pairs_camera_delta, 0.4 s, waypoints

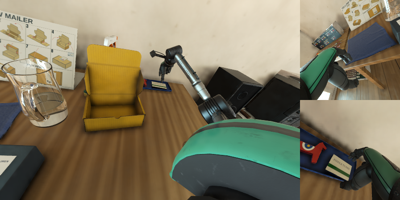R 78 -152 743, -13 77 62, 0 -63 78, 73, tips 15 3 125, 24 91 126, 6 91 126, -10 40 66, -21 39 59. L -520 201 -15, -34 58 74, 37 81 -46, 57, tips 15 -11 124, 24 -83 125, 6 -83 125, -10 -41 66, -21 -39 60. Base. Head -49 26. Camera 1154, 23 -77 -60

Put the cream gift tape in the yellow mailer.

R: position x=-6 y=+6 z=+39 rotation rx=+1.0 ry=-3.4 rz=+0.1 grip=+8 thumb thumb_x=+0 thumb_y=-4 thumb_z=+0 index index_x=+0 index_y=+4 index_z=+0 middle middle_x=+0 middle_y=+4 middle_z=+0 ring ring_x=+0 ring_y=+0 ring_z=+0 little little_x=+0 little_y=+0 little_z=+0 | L: position x=+0 y=+0 z=+0 grip=-1 thumb thumb_x=+0 thumb_y=+0 thumb_z=+0 index index_x=+0 index_y=+0 index_z=+0 middle middle_x=+0 middle_y=+1 middle_z=+0 little little_x=+0 little_y=+0 little_z=+0 | base forward=+0 left=+0 turn_left=+0.0 | head pan=+0.1 tilt=+0.0
